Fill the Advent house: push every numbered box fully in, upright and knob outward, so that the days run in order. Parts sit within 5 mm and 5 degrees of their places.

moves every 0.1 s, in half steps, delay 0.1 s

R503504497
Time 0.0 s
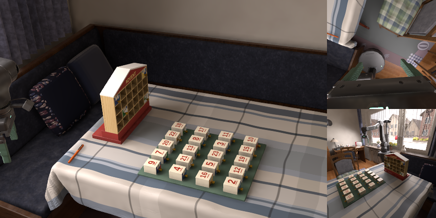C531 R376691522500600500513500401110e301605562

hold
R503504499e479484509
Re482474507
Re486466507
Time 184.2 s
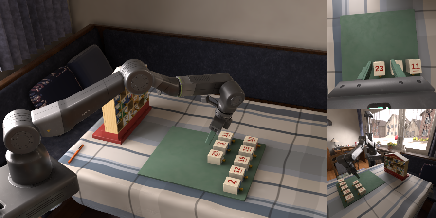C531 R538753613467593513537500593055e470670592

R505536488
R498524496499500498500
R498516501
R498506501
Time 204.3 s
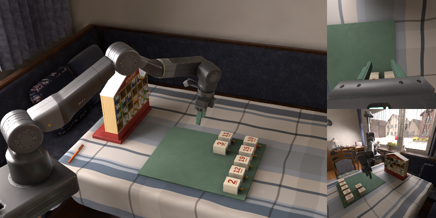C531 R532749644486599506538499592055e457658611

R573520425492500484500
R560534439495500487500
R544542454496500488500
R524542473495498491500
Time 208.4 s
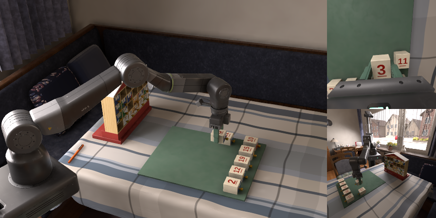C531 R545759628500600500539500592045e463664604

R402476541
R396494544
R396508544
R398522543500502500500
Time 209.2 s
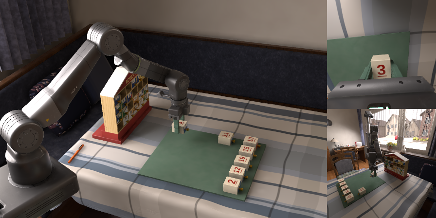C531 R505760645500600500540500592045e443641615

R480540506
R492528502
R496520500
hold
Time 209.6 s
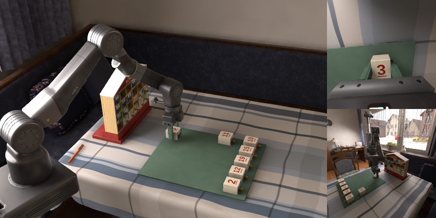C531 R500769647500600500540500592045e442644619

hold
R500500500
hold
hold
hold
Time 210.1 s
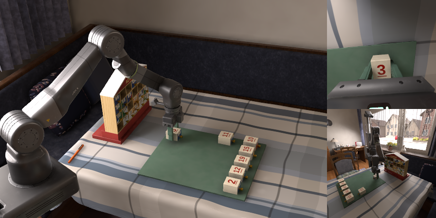C531 R500770647500600500540500592045e443645619

R498510496
R497520495
R498524496
R497518499500500500510
R498510501
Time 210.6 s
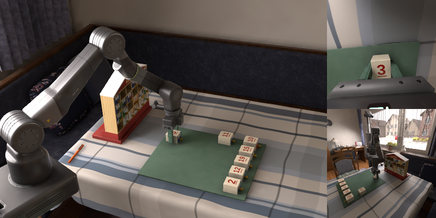C531 R500774647500600500540500592045e444647620

hold
hold
R499500498
hold
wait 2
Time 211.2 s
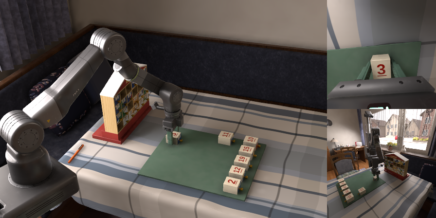C531 R500775647500600500540500592055e444648620

R499500498503500505500
R501498497507500512500
R505496497509500522500
R505494497513500529500
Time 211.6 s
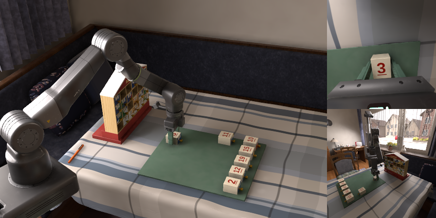C531 R500774646493600503540500592055e446648619

R505496497515500533500
R504496495515500533500
R504498495514500535500
R505498497515498533500
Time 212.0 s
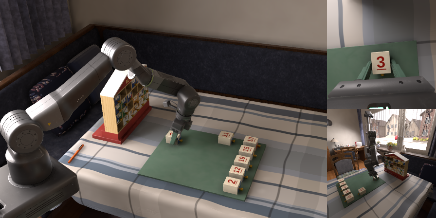C531 R501773646469594513540500592055e453655614

R505502497513498529500
R503502496511500526500
R501502497509502520500
R502500499507500512500
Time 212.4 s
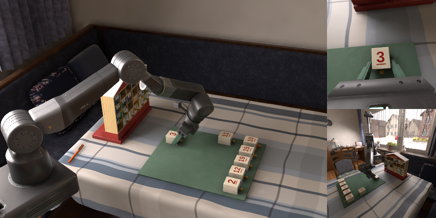C531 R503773645451585521539500592055e461667610

R499502498503500505500
hold
hold
R498500501500500500496
hold
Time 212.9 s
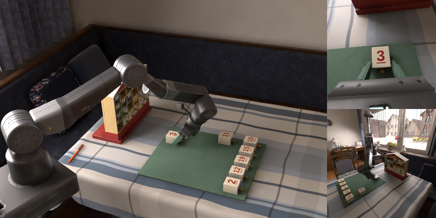C531 R503773645447581523540500592055e463670608

hold
hold
R497500499499500498496
hold
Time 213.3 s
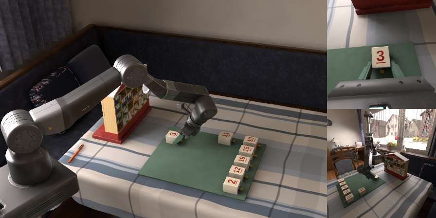C531 R503773645447581523540500592047e463670608

R498500501500500500496
hold
hold
hold
R497480499500500500496
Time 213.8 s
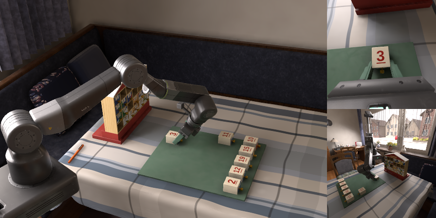C531 R503773645447581523540500592045e463670609

R495458503
R487432509
R474420519
R462414531
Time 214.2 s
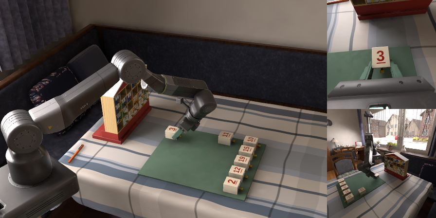C531 R502765646447581523540500592045e461664608

R454418540
R446422544
R445424545
R443426546
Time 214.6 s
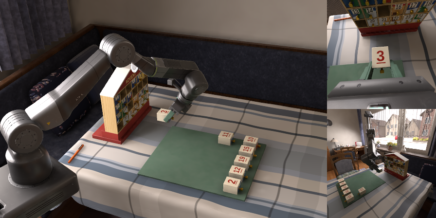C531 R494749653447582523540500592045e452648610

R441430547
R438440544
R436452541
R437466535
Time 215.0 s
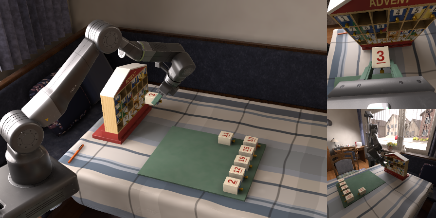C531 R480732664447582523540500592045e441636613

R445480529
R457492521
R468498512
R480500509
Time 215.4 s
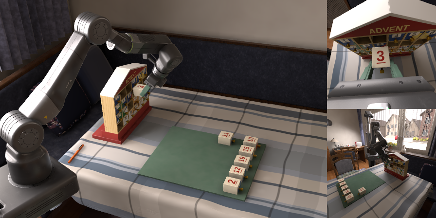C531 R470727671447581523540500592045e433630615

R487502505
hold
hold
hold
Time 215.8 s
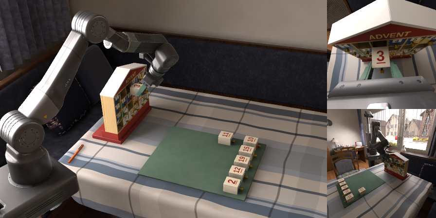C531 R466726673447581523540500592045e431629615

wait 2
R485500501
R473500505502498499500
R472500508
R479500507
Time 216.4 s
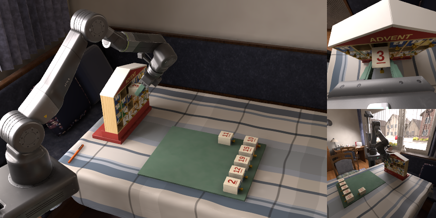C531 R463726673447581523539500592045e430628615

R487500505
hold
hold
hold
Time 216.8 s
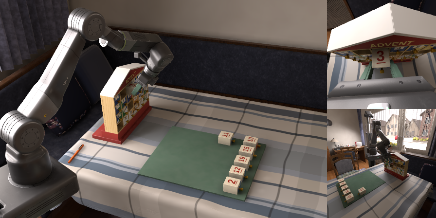C531 R460726674447582523539499592045e428627616

R486502503
R475502509
R472500511
R473500510500500500510
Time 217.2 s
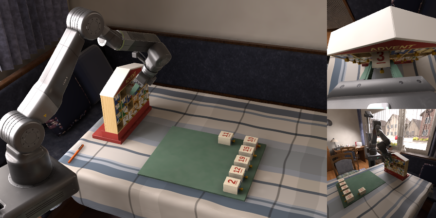C531 R457726676447581523539499592045e427626616

R482502505500500500508
hold
hold
R502500499
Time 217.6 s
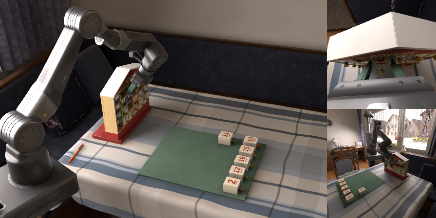C531 R455727677447582523539500592053e425625617

R514500493
R527502486
R528502485500502500500
R523502488
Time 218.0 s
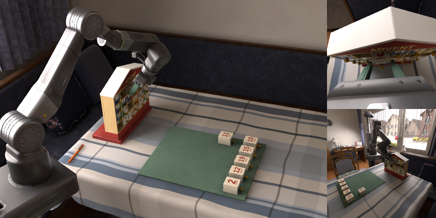C531 R458726675447581523539499592053e427626616

R511502492
R503502496
hold
R497500499500500500496
hold
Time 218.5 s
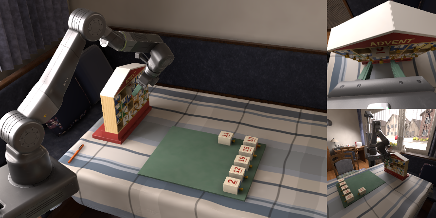C531 R461727674447581523540499592053e429627616

hold
R499502498500500500496
hold
R499500498500500500496
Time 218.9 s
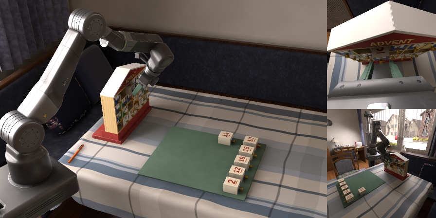C531 R461727674447581523540500592045e429627616

hold
R499500498500500500496
hold
R499502498500500500496
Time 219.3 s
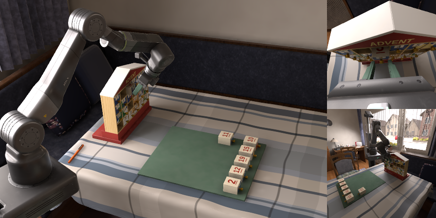C531 R461727674447581523540500592037e429627616

hold
R497500499500500500496
hold
R497500499500500500496
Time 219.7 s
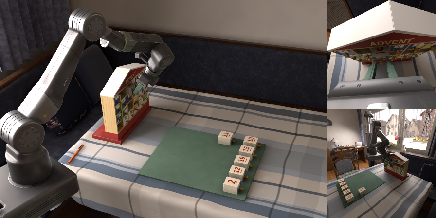C531 R461727674447581523540500592029e429627616

R499502498
R499502498500500500496
hold
hold
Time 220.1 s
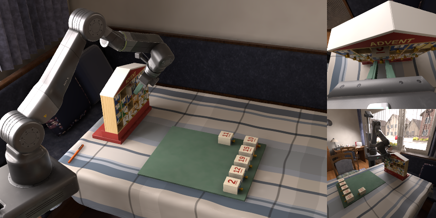C531 R461727674447581523540500592021e429627616

R492500502
R481500508
R472500511
R470502511
R472502511
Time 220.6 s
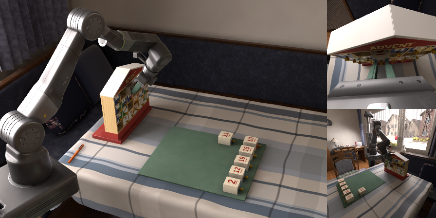C531 R458727675447581523540500592021e427626616

R477502508
R485500506
R492500502
hold
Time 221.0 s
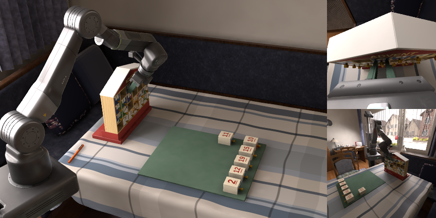C531 R454727677447581523540500592021e425625617

hold
hold
R516502492502500499534
R539502479
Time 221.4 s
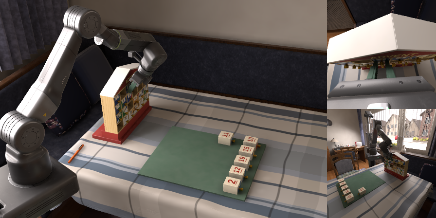C531 R454727677447581523540500592021e425625617

R563504460498500496500
R573508441497500495500
R576512430496500493500
R574514422496500493500
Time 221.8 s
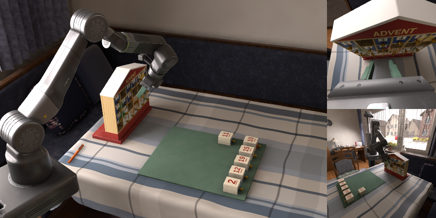C531 R466727669449583523540499592042e431627614

R571514420498500492500
R570516418497498490500
R569516416495498491500
R567516417495500491500
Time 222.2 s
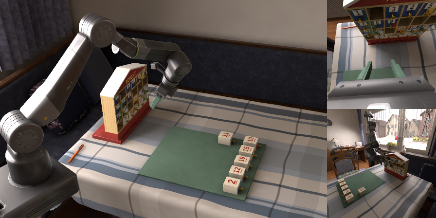C531 R484731650454587520539499592055e439629607

R566516415495500491500
R566516415494500489500
R567516417496500488500
R565516418497498490500
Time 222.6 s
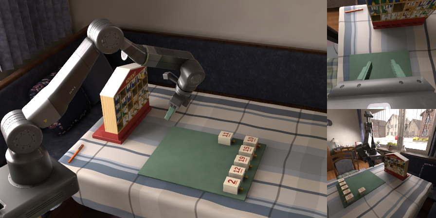C531 R499734631460590517539500592055e446632599

R564518416495498491500
R564518416494500489500
R564518416494500489500
R565516418496500488500
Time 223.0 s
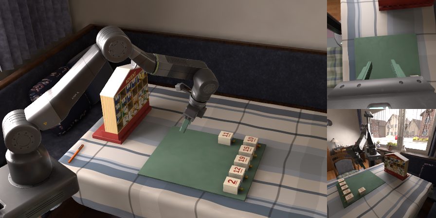C531 R514738613466593514538500592055e453636591

R565518418496500488500
R565518418494498489500
R565522418495498491500
R565524418497500490500
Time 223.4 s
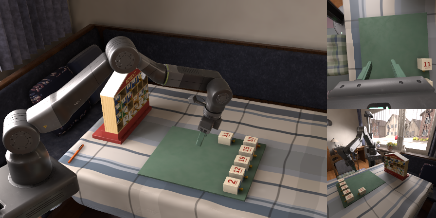C531 R529741595473596511537500593055e461643584

R562526417497500490500
R562528420495500491500
R557536424495500491500
R552542432498500492500
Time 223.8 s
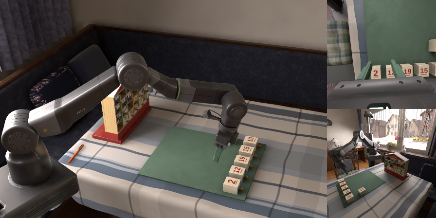C531 R543747577479597508537500593055e469654575

R542546446499500494500
R530548462497498495500
R516542478
R506532490498500496500
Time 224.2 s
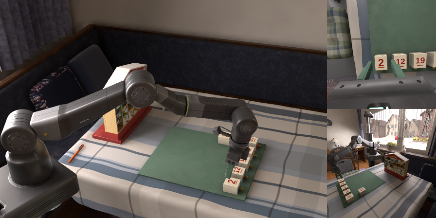C531 R552758566483598507537500593055e474667569

R501522497
R498514501
hold
R497502499
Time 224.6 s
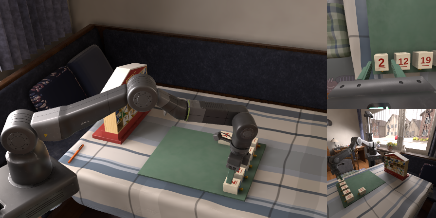C531 R552762566484598506537500593055e476671569

hold
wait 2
R499516498500504500500
R501534497500506500500
R499546498
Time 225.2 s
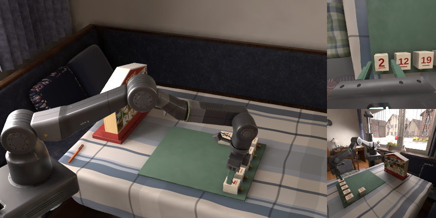C531 R553763566484598507538500593055e476672569

R498546501
R498540501
R497528499
R497514499
